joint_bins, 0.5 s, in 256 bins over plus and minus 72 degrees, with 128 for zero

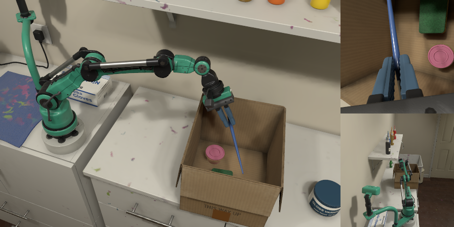R joints 33 51 80 -16 61 -89, 431 -329 215, 28 -47 -84, -80 36 -48, 8. Camera 24 -816 867, 30 64 -71, 91 -42 0

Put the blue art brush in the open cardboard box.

136 166 142 155 129 111 0
